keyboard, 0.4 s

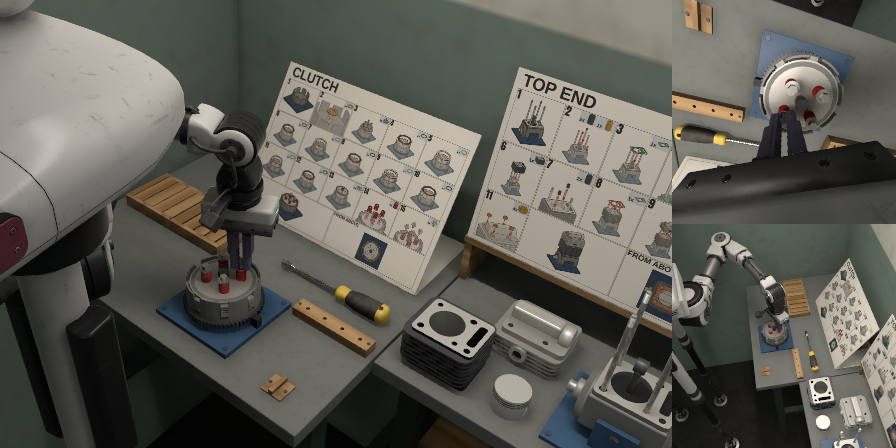R -106 737 887, 0 100 0, -99 0 17, 9. Base. Camera 1643, 4 59 80, 100 -6 0

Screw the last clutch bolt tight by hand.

> e43 z10
